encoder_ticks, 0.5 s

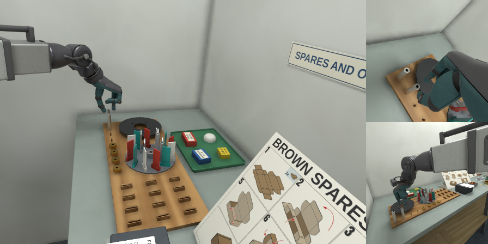R joints -23 86 74 -7 -51 12, 657 252 959, -3 -1 -100, 97 23 -3, 8, tips 15 28 122, 15 67 123, 6 37 86, -9 32 78, -18 32 70. Torso joints 705. Base. Camera 439 -605 1335, 49 76 -43, 86 -50 9
1791,3022,74,1969,1466,2185,8,15,28,122,15,67,123,6,37,86,-9,32,78,-18,32,70,705,0,0,2048

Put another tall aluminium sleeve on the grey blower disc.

1783,3016,74,1963,1471,2196,9,14,29,122,15,67,123,6,36,87,-9,31,77,-18,32,71,705,0,0,2048
